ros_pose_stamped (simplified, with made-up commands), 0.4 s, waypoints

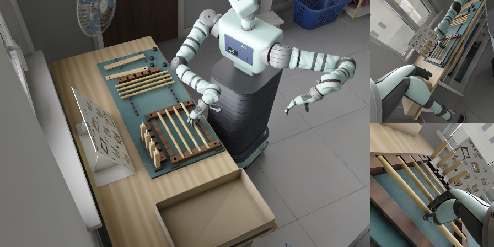R 521 55 51, -2 -4 -100, 94 -33 0, 9, tips 12 30 105, 18 53 107, 3 52 108. L 299 463 281, 0 0 -100, -76 64 0, 81, tips 13 10 103, 18 -89 104, 3 -90 105. Base. Camera 1461 819 1489, -48 -43 -76, -67 74 1
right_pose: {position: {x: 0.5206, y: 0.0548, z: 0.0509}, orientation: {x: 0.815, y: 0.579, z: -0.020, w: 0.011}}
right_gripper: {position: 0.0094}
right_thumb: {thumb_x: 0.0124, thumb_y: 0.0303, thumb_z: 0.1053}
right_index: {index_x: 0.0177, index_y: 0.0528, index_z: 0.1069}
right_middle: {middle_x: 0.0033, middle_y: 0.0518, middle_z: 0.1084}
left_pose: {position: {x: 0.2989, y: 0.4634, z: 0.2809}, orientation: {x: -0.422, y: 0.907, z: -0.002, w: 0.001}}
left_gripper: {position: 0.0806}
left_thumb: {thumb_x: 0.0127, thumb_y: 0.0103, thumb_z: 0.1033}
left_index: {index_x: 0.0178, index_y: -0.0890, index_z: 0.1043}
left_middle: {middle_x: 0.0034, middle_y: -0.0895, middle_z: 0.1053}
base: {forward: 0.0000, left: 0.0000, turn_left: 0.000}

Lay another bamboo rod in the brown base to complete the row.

right_pose: {position: {x: 0.5209, y: 0.0562, z: 0.0442}, orientation: {x: 0.815, y: 0.579, z: -0.004, w: 0.001}}
right_gripper: {position: 0.0000}
right_thumb: {thumb_x: 0.0131, thumb_y: 0.0399, thumb_z: 0.1024}
right_index: {index_x: 0.0179, index_y: 0.0486, index_z: 0.1057}
right_middle: {middle_x: 0.0039, middle_y: 0.0475, middle_z: 0.1062}
left_pose: {position: {x: 0.2988, y: 0.4635, z: 0.2808}, orientation: {x: -0.422, y: 0.907, z: -0.002, w: 0.001}}
